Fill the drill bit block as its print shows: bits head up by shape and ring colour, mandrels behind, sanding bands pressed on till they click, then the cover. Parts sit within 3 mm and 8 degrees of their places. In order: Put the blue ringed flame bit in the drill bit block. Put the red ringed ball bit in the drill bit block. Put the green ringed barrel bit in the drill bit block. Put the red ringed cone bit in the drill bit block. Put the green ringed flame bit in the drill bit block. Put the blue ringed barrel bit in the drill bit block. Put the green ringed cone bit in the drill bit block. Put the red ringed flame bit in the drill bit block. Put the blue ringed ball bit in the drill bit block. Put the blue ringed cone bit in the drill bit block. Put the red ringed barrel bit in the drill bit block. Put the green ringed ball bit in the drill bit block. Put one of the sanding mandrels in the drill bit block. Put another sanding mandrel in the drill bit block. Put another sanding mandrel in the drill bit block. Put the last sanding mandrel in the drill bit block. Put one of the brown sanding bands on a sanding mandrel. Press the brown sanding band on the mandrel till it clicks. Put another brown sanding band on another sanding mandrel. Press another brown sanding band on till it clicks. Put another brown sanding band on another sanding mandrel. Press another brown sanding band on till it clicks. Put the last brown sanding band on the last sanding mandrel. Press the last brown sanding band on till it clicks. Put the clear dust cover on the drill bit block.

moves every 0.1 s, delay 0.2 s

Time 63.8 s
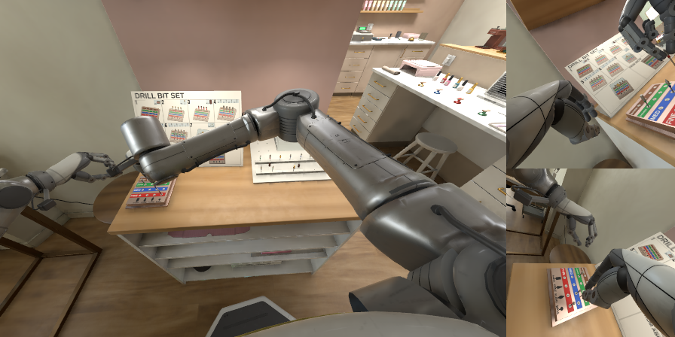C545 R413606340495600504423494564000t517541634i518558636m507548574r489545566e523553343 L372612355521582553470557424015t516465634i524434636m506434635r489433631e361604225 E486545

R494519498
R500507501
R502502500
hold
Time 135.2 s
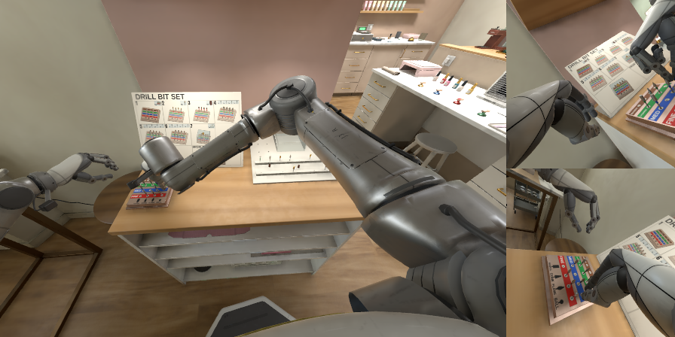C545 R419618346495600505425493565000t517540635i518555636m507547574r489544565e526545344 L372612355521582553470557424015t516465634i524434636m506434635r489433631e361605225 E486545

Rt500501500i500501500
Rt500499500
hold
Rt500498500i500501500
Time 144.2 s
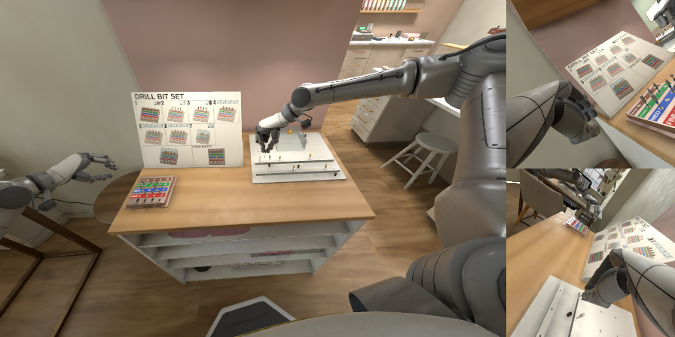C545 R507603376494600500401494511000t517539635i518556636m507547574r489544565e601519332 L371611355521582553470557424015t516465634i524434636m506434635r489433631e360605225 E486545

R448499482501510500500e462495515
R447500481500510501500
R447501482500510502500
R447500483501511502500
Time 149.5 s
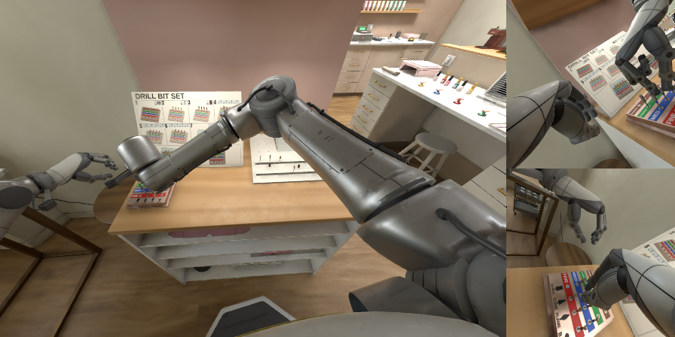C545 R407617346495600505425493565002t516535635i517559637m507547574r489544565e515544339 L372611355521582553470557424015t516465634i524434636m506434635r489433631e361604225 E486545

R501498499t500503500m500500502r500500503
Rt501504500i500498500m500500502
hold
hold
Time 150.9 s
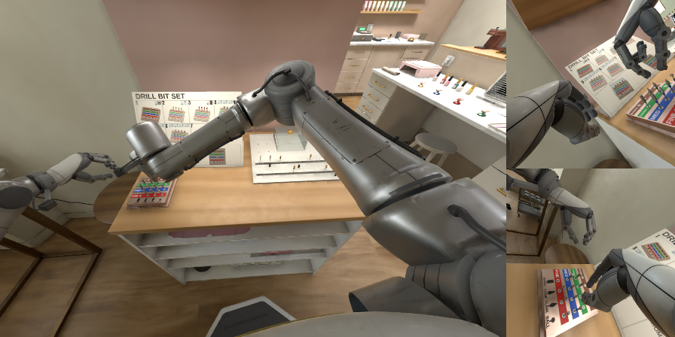C545 R419609349495600505420493560004t516536634i517565635m507547580r489544571e532536345 L372612355521582554470557424015t516465634i524434636m506434635r489433631e361605225 E486545

R557500516500489500500e556491505
R558499517499488500500e556490501
R557499517499488499500
R558500517499488499500
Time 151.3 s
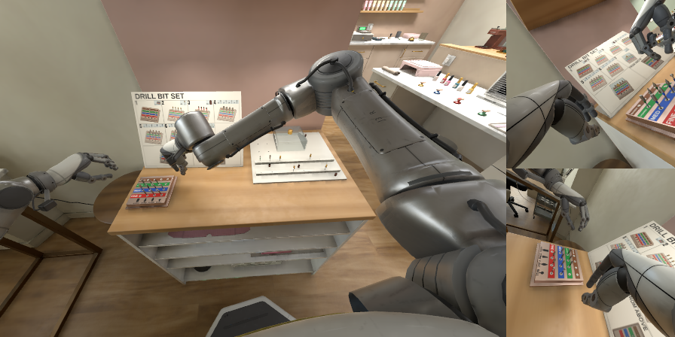C545 R442608356493600504412492547004t516536634i517565635m507547580r489544571e556532347 L372611355521582554470557424015t516465634i524434636m506434635r489433631e361605225 E486545

R557500516500488500500
R557500516500488500500e538472487
R553500515499488499500e525463485
R545499514499490499500e511460485
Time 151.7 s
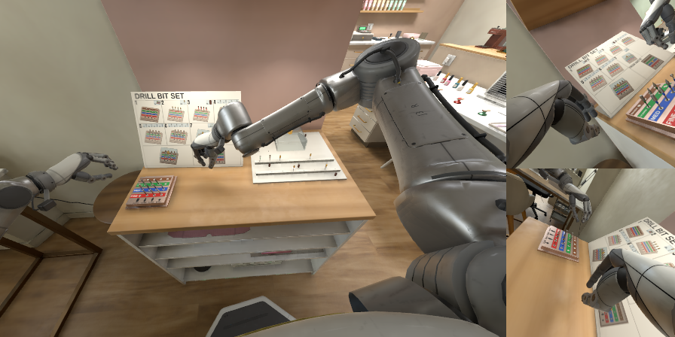C545 R464608363493600503406492532004t516536634i517565635m507547580r489544571e576525343 L372611355521582554470557424015t516465634i524434636m506434635r489433631e361604225 E486545

R539500512499492499500e500461486
R537499513500493499500e500469488
R535499513500493500500
R534500511500493500500
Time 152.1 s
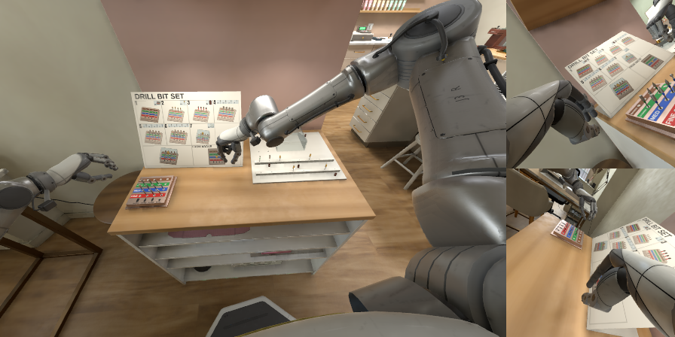C545 R482608369493600501402493518004t516536634i517565635m507547580r489544571e581512338 L372611355521582553470557424015t516465634i524434636m506434635r489433631e361604225 E486545

R538500512500492499500
R545500518500491499500
R550499521500490499500
R550500523500490500500e527529493
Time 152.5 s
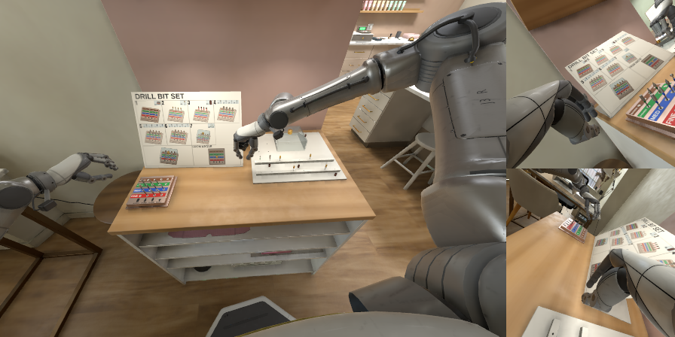C545 R497608375493600501401493508004t516536634i517565635m507547580r489544571e597523335 L372611355521582553470557424015t516465634i524434636m506434635r489433631e361604225 E486545

R545501522500492500500e517520495
R533505516499494499500
R521506510500496499500
R509504504
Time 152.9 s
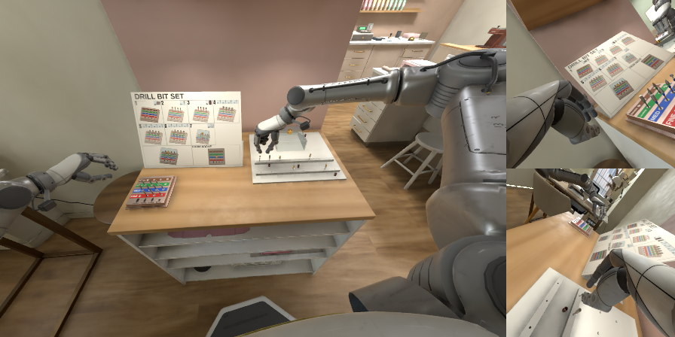C545 R516609384492600500400492496004t516536634i517565635m507547580r489544571e606532333 L371611355521582554470557424015t516465634i524434636m506434635r489433631e360604225 E486545

R503501501
hold
hold
hold
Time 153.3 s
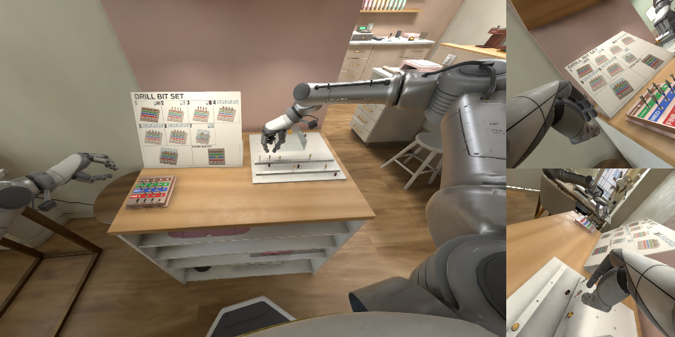C545 R519611386493600500400493493004t516536634i517565635m507547580r489544571e606534333 L371611355521582553470557424015t516465634i524434636m506434635r489433631e361604225 E486545

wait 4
R500500499
hold
hold
hold
R500505496t500499500i500502500
R499511494
R499514495
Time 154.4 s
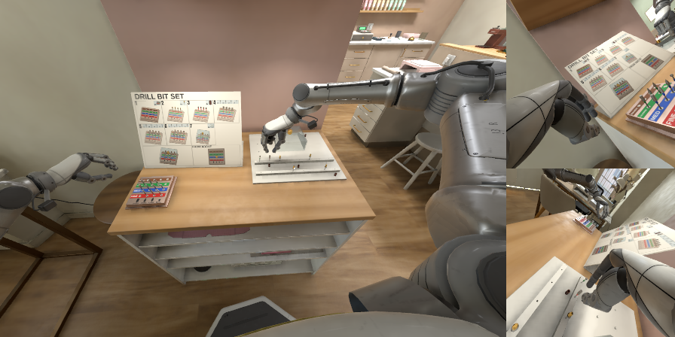C545 R519611386493600500400493493004t516536634i517565635m507547580r489544571e606534333 L371611355521582553470557424015t516465634i524434636m506434635r489433631e361605225 E486545

R499513497t500499500
R500508498
R500503498
hold
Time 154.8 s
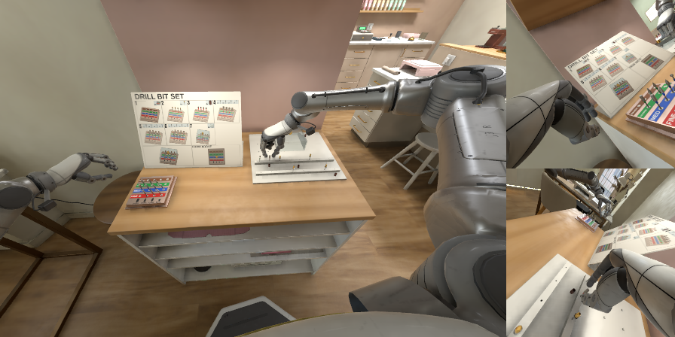C545 R519617384493600500400493493006t516535634i517567635m507547580r489544571e606537333 L371611355521582553470557424015t516465634i524434636m506434635r489433631e361604225 E486545

hold
Rt500501500i500499500
Rt501504500i500495500
hold
Rt500504500i500495500
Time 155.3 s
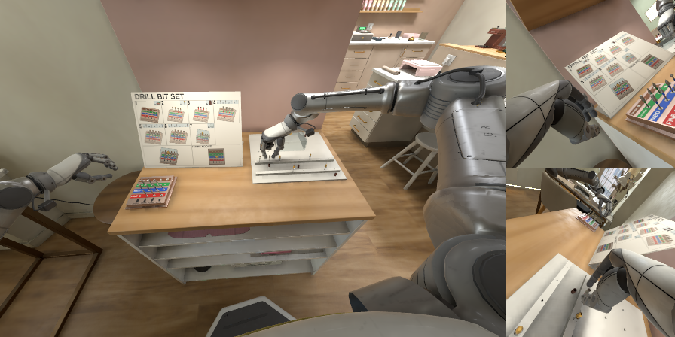C545 R519617384493600500400493493004t516536634i517565636m507547580r489544571e606537333 L371611355521582553470557424015t516465634i524434636m506434635r489433631e361604225 E486545

Rt501504500i501495500
Ri501495500
hold
Rt500503499i500496498m500500499r500500499
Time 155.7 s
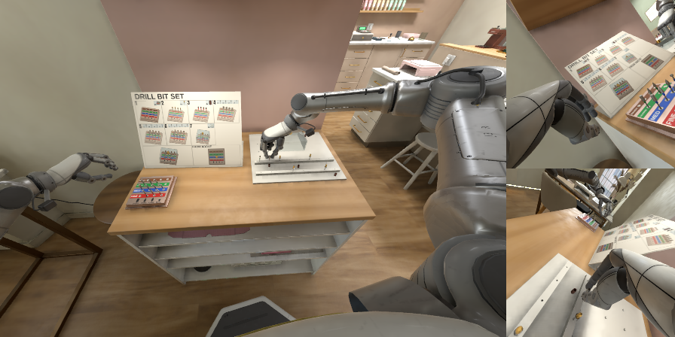C545 R518617384493600500400493493000t517540634i518560636m507547580r489544571e606537333 L371611355521582553470557424015t516465634i524434636m506434635r489433631e361604225 E486545

Rt500504499m500500497r500500497
Rt501506498i501495498m500500496
Ri501495499r500500497
Rm500500497r500501498
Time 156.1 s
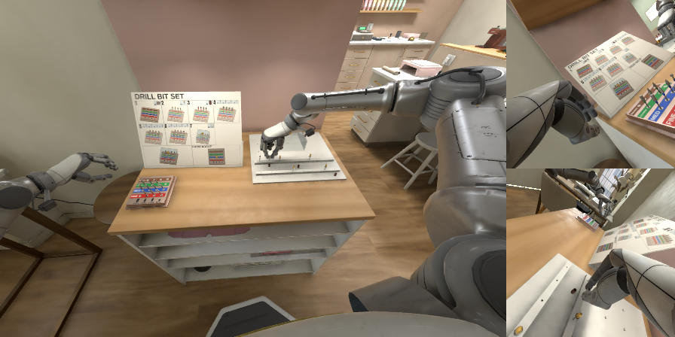C545 R519617384493600500400493493000t517540634i518559635m507547577r489544568e606537333 L371611355521582553470557424015t516465634i524434636m506434635r489433631e361604225 E486545

hold
R501498499
R501493499
R500486499
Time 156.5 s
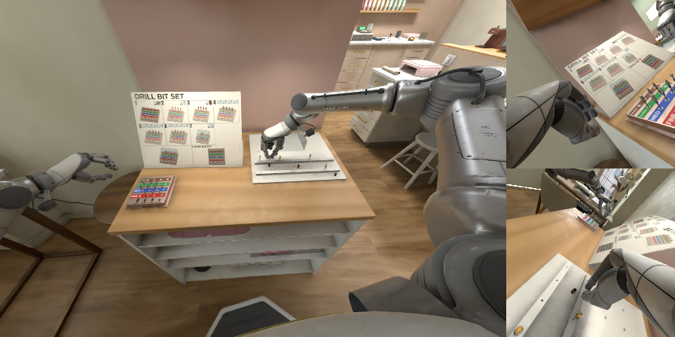C545 R519617384493600500400493493000t517540634i518559636m507547575r489544566e606537333 L371611355521582553470557424015t516465634i524434636m506434635r489433631e361604225 E486545

R499476499e498488499
R495470497500501500500
R480471491500503500500
R464479485499506500500
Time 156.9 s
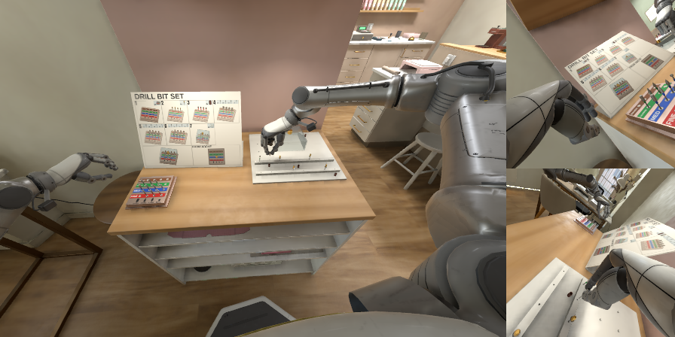C545 R518608384493600500400493494000t517540634i518559636m507547575r489544566e606532332 L371611355521582553470557424015t516465634i524434636m506434635r489433631e360604225 E486545

R453488481500508500500e475479509
R449496479500509500500e467475511
R447499478500509500500e460472511
R448499478500510501500e453467509
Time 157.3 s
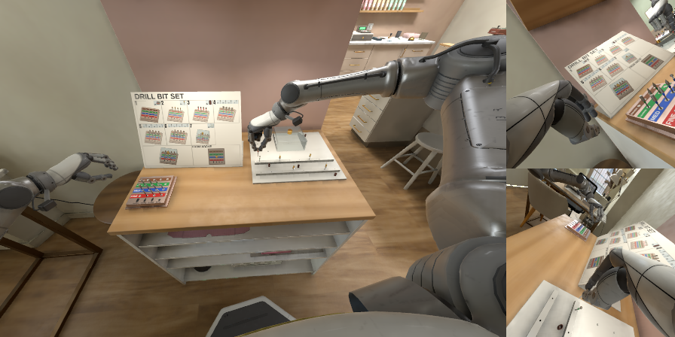C545 R500603377494600500400494504000t517540634i518559636m507547575r489544566e598523335 L371611355521582553470557424015t516465634i524434636m506434635r489433631e361604225 E486545

R452499480501510501500e447462505
R457499481501509501500e453473504
R456500480501509500500e470504510
R453501478500510501500
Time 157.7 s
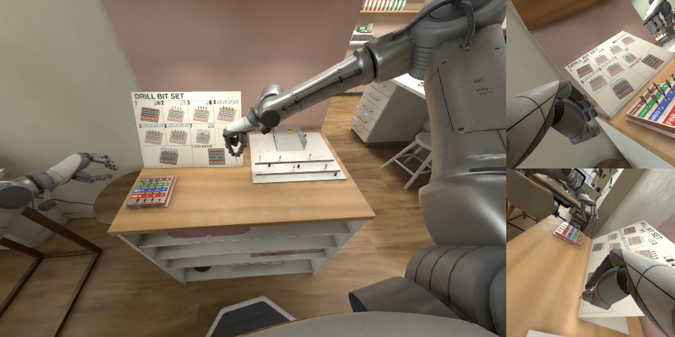C545 R480603370494600501402494518000t517540634i518559636m507547575r489544566e579509337 L372611355521582553470557424015t516465634i524434636m506434635r489433631e361604225 E486545

R450500480500511501500
R448499480501512502500
R447499479501512501500
R448499479501512501500e456522510
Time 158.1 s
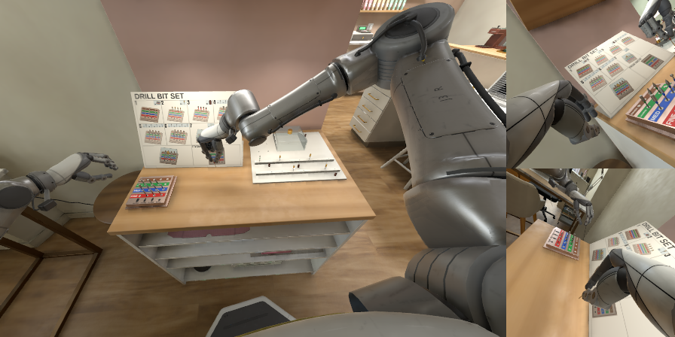C545 R459603361494600502405494532000t517540634i518559636m507547575r489544566e568521343 L372611355521582553470557424015t516465634i524434636m506434635r489433631e360604225 E486545

R448499478501511501500e448514505
R448499479501511501500
R448500479500511501500
R448499479500511501500
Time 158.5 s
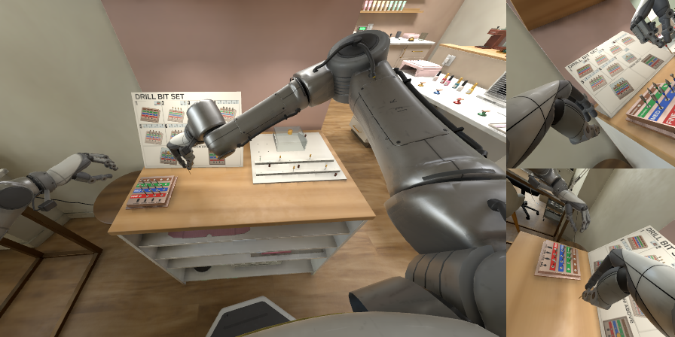C545 R438603353495600503412494547000t517540634i518559636m507547575r489544566e548527346 L372612355521582553470557424015t516465634i524434636m506434635r489433631e361605225 E486545

R449499478501510501500e442507489
R449499478501509500500e441505484
R451502479501508500500e445508482
R455510481501508501500e449515481
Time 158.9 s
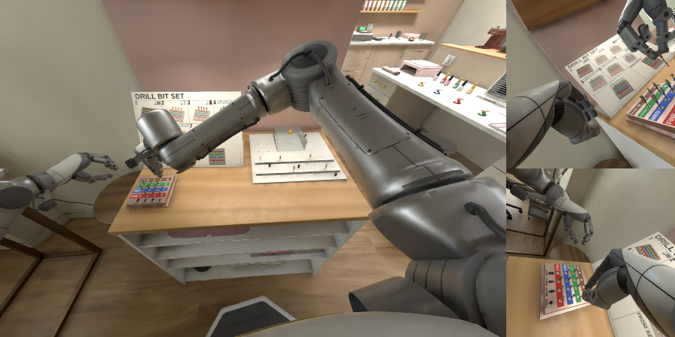C545 R416603344495600504420494559000t517540634i518559636m507547575r489544566e525530342 L372612355521582553470557424015t516465634i524434636m506434635r489433631e361605225 E486545

R466516486501506501500
R482521492
R494517498
hold
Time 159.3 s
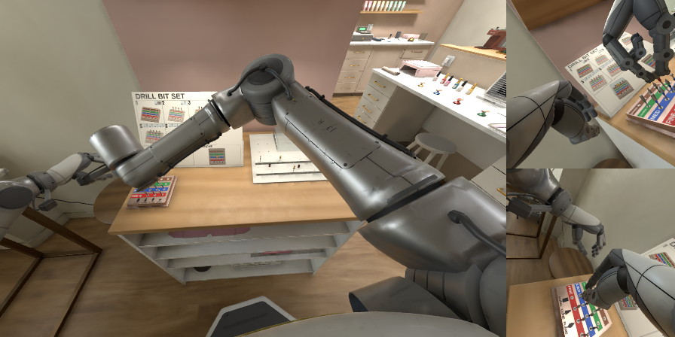C545 R402609339495600504425494566000t517540634i518559636m507547575r489544566e510536336 L372612356521582553470557424015t516465634i524434636m506434635r489433631e362605225 E486545

R502501499
hold
hold
hold
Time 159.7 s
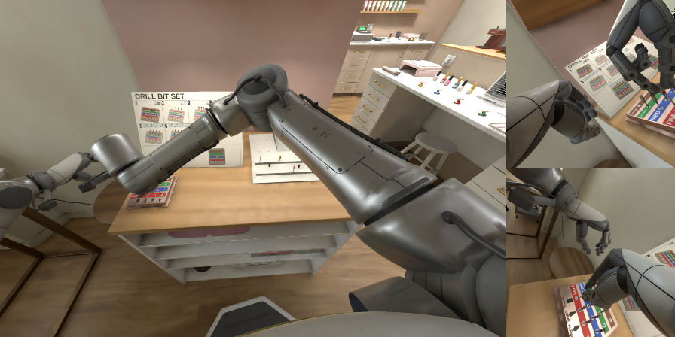C545 R401611339495600505425493566000t517540634i518559636m507547575r489544566e509538336 L372611355521582553470557424015t516465634i524434636m506434635r489433631e361605225 E486545

hold
R502499500
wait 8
R499501498
R498503497
R499504498
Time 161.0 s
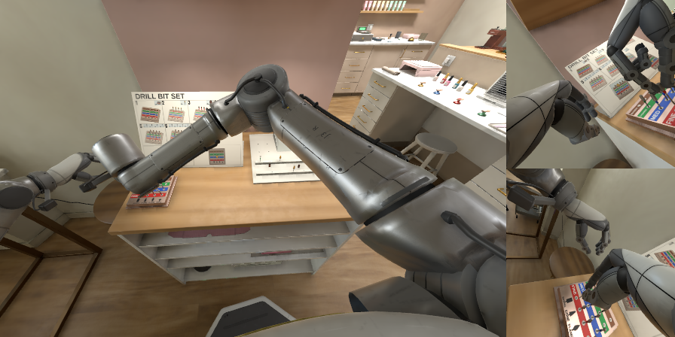C545 R401612339495600505425493565000t517540634i518559636m507547575r489544566e509538336 L372611355521582553470557424015t516465634i524434636m506434635r489433631e361605225 E486545

R501504499
R502505500
R502506500
R502506500
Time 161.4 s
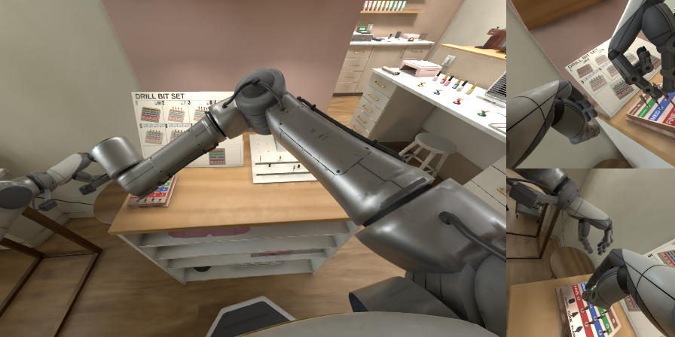C545 R401614338495600505425493565000t517540634i518559636m507547575r489544566e508540335 L372611355521582553470557424015t516465634i524434636m506434635r489433631e361605225 E486545

R502506499t502504499i501494498m500500499r500500499
R502504499
hold
hold
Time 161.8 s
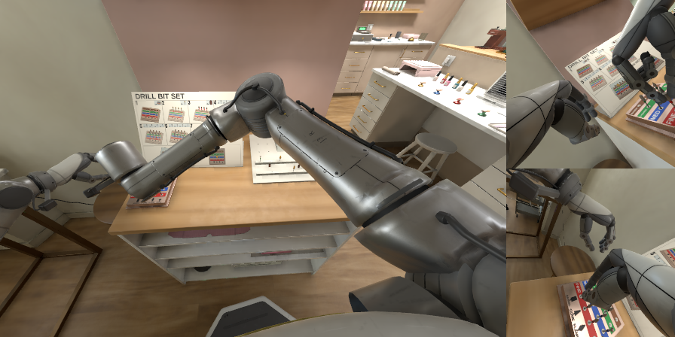C545 R401617338495600505425493565000t517540634i518559636m507547574r489545566e508542336 L372611355521582553470557424015t516465634i524434636m506434635r489433631e361604225 E486545

hold
Rt501502499i500497499
Rt500501500i500500501
Rt500499500i500501500
Ri500500499
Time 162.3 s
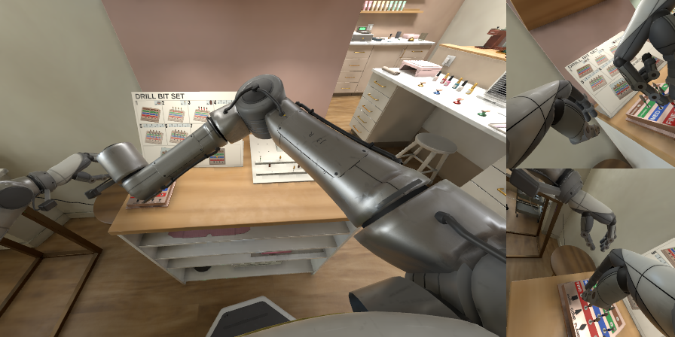C545 R401617338495600505425493565000t517539634i518559636m507547574r489544565e508542336 L372611355521582553470557424015t516465634i524434636m506434635r489433631e361605225 E486545

Rt500499500i500501499
Rt500500499i500504500
Rt499498499i499509499
Ri499511499
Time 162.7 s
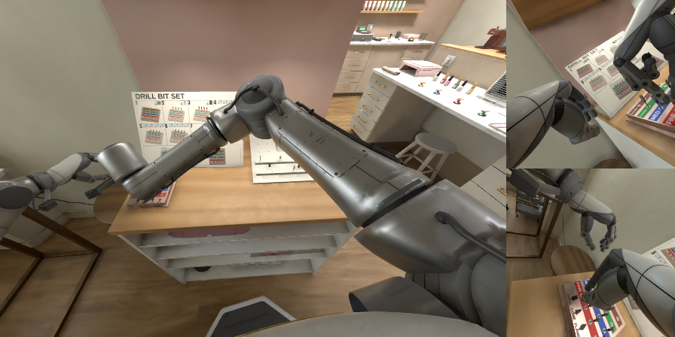C545 R401617338495600505425493565000t516537635i518557636m507547574r489544565e508542336 L372611355521582553470557424015t516465634i524434636m506434635r489433631e361605225 E486545

Ri500507498m500500501r500500501
Rt500500501i499503500m500500502r500499503
Rt500501501i499499501m500500502r500499504
Rm500500502r500499504
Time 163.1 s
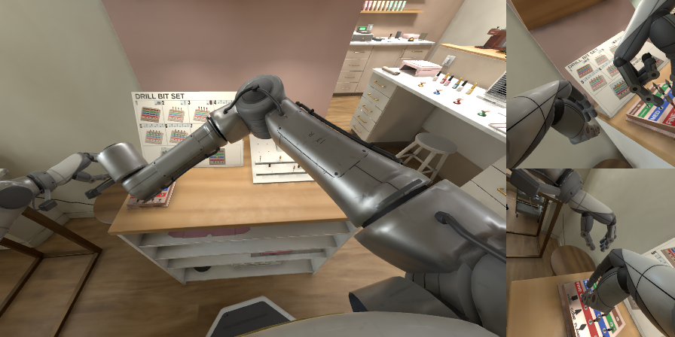C545 R401617338495600505425493565006t516535634i518566635m507547574r489544566e508542336 L372611355521582553470557424015t516465634i524434636m506434635r489433631e361605225 E486545

R502493499t500501500m500500502e499495499
R502484500m500500502e500489499
R511479503500499500500m500500502r500500501e510485504
R527480508500496500500m500500502e527484512
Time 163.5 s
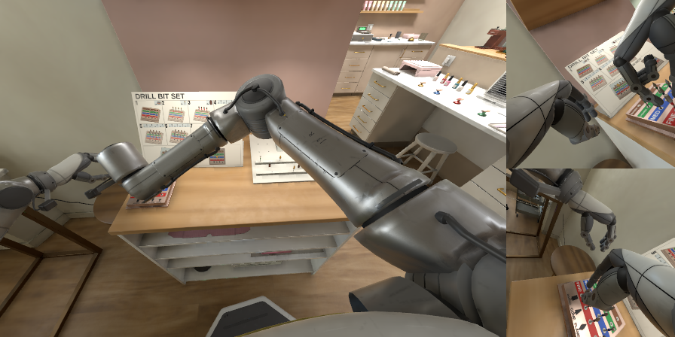C545 R401616338495600505425493565004t516536635i517565636m507547577r489543571e508540335 L372612355521582553470557424015t516465634i524434636m506434635r489433631e361605225 E486545

R543485514500493500500m500500502e543484518
R552493518499491500500m500500502e553490520
R555498518499490500500e556495518
R556500518500489500500e556495514
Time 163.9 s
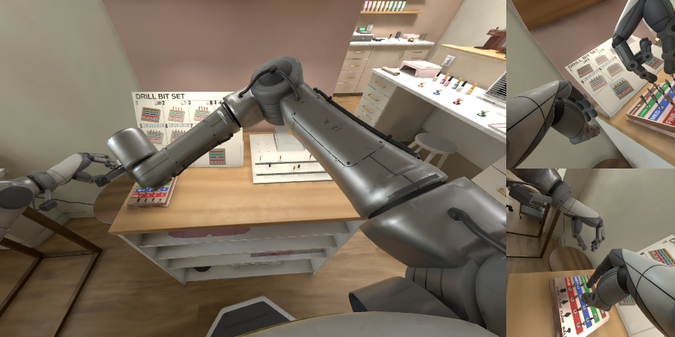C545 R413608343494600505421492560004t516536635i517565636m507547579r489543571e524534342 L372611356521582554470557424015t516465634i524434636m506434635r489433631e361605225 E486545

R555500518500489499500
R556500519499488499500
R556500519499488500500
R556499519500488500500e553487498
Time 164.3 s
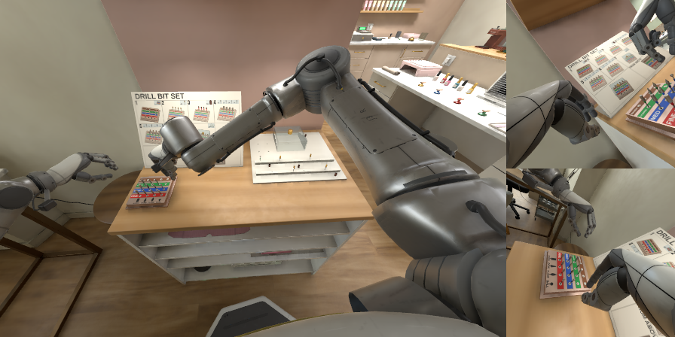C545 R435608350494600504412493548004t516536635i517565636m507547580r489543571e548531347 L372611355521582554470557424015t516465634i524434636m506434635r489433631e361604225 E486545

R556500518500488499500e546479493
R556499518499488499500
R556500518499487499500
R555500519499487500500
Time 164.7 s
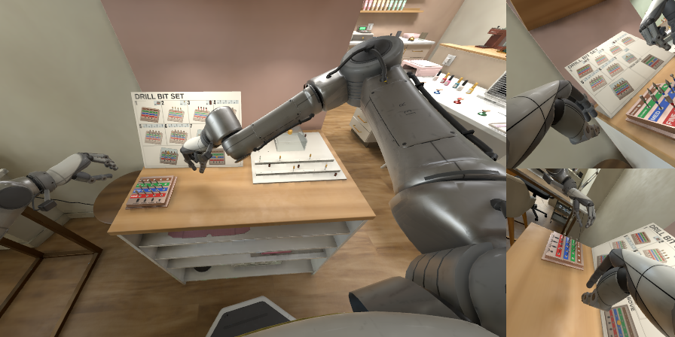C545 R457608358493600503405493532004t516536635i517565636m507547580r489543571e569525344 L372611355521582554470557424015t516465634i524434636m506434635r489433631e361604225 E486545

R553500518499488500500
R550499518500490500500e472434477
R547497521501491500500e466445480
R545497521501491499500e490477490
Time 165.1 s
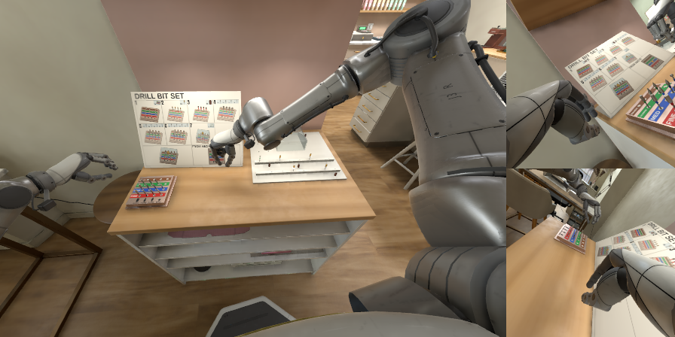C545 R478609366492600501401492515004t516536635i517565636m507547580r489543571e573505337 L371611355521582554470557424015t516465634i524434636m506434635r489433631e360604225 E486545

R544499521500491499500e517506500
R544502525499492499500e525519505
R542503530499492499500e519522507
R533505527499494499500e511522507
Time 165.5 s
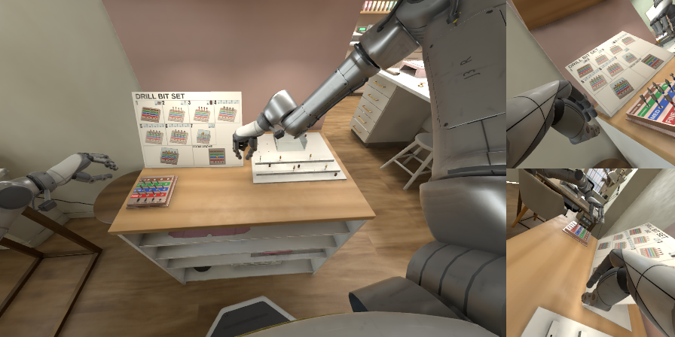C545 R496608375492600501400492502004t516536635i517565636m507547580r489543571e578503335 L372612355521582553470557424015t516465634i524434636m506434635r489433631e361605225 E486545

R521506520499495499500e507521507
R511505510
R505502504
hold
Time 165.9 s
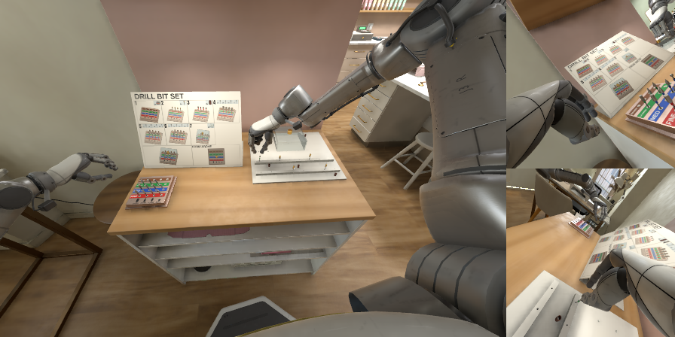C545 R508610385493600499400493494004t516536635i517565636m507547580r489543571e581510337 L371611355521582553470557424015t516465634i524434636m506434635r489433631e361604225 E486545

hold
hold
hold
hold
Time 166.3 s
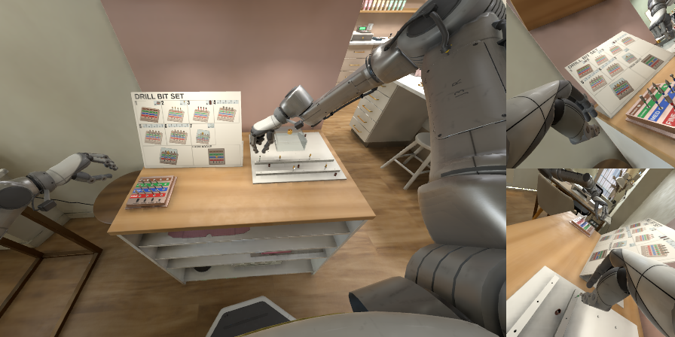C545 R508611385493600499400493494004t516536635i517565636m507547580r489543571e581510337 L372611355521582553470557424015t516465634i524434636m506434635r489433631e361604225 E486545

R500499499
hold
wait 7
R501507498t500499500i500501500e503511504
R501514497t500498500i500502500e507518505
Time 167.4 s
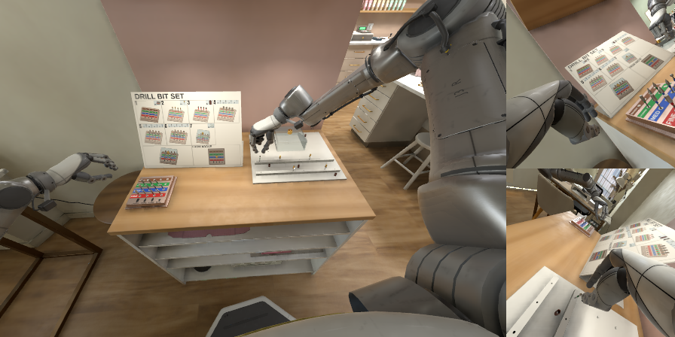C545 R508611385493600499400493494004t516536635i517565636m507547580r489543571e581510337 L372611355521582553470557424015t516465634i524434636m506434635r489433631e361604225 E486545

R502519497e508522506
R502517498e506521506
R501510499e503514504
hold
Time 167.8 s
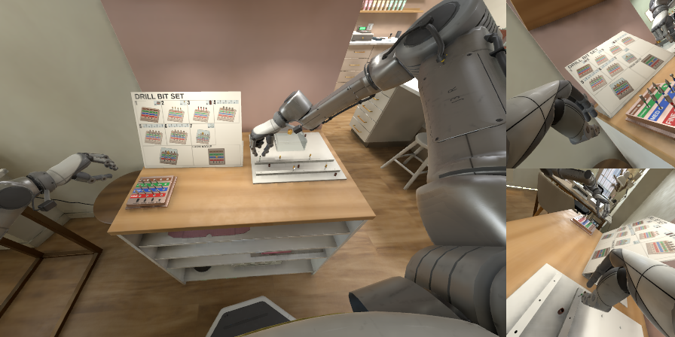C545 R508617384493600499400493494006t516535635i517566636m507547580r489543571e585518339 L371611355521582553470557424015t516465634i524434636m506434635r489433631e361604225 E486545

hold
hold
hold
Rt500503500i500497500
